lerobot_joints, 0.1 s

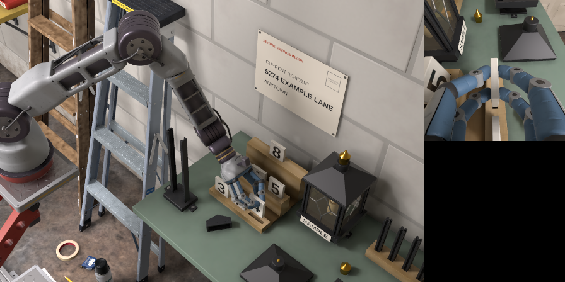R joints 39 55 103 -108 42 -116, 639 -540 95, -3 -79 -62, -100 4 0, 4, tips 18 -10 146, 18 10 146, -18 10 146, -18 -10 146. Torso joints 517. Camera -203 -1189 1373, 51 50 -70, 70 -71 0
{"j1.pos": 38.7, "j2.pos": 55.5, "j3.pos": 103.1, "j4.pos": -108.3, "j5.pos": 41.9, "j6.pos": -116.5, "grip.pos": 3, "thumb_x.pos": 18.4, "thumb_y.pos": -9.6, "thumb_z.pos": 146.0, "index_x.pos": 18.4, "index_y.pos": 10.4, "index_z.pos": 146.2, "middle_x.pos": -18.4, "middle_y.pos": 10.3, "middle_z.pos": 146.3, "ring_x.pos": -18.4, "ring_y.pos": -9.7, "ring_z.pos": 146.0, "t1.pos": 517.2}

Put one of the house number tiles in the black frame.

{"j1.pos": 38.1, "j2.pos": 49.2, "j3.pos": 105.9, "j4.pos": -103.8, "j5.pos": 41.2, "j6.pos": -121.5, "grip.pos": 0, "thumb_x.pos": 18.4, "thumb_y.pos": 5.9, "thumb_z.pos": 138.2, "index_x.pos": 18.4, "index_y.pos": -12.6, "index_z.pos": 134.3, "middle_x.pos": -18.4, "middle_y.pos": -13.5, "middle_z.pos": 133.5, "ring_x.pos": -18.4, "ring_y.pos": 13.0, "ring_z.pos": 133.8, "t1.pos": 517.3}
